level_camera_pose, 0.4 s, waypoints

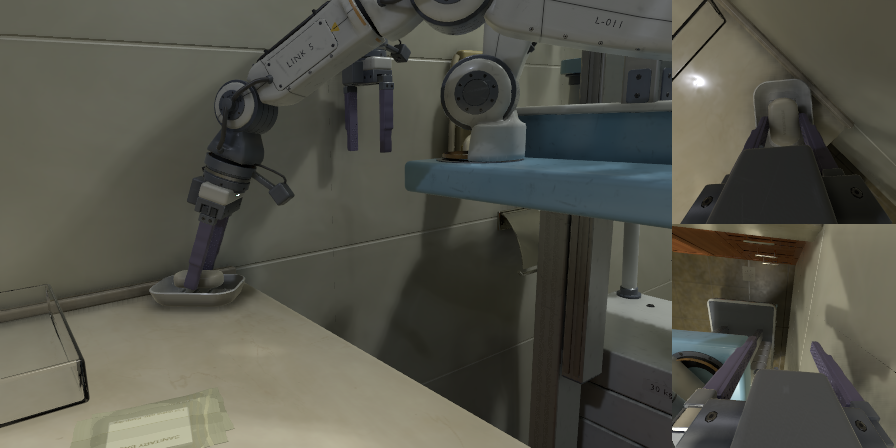R 54 43 880, 0 100 0, -56 0 83, 80. L -200 210 706, -34 94 4, 11 0 99, 44. Camera 248, -1 20 98, 100 3 0
R513511470500600500444500583080 L450553426466594504511500599044

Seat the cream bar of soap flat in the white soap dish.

R514511470 L450555426465594504511500599038
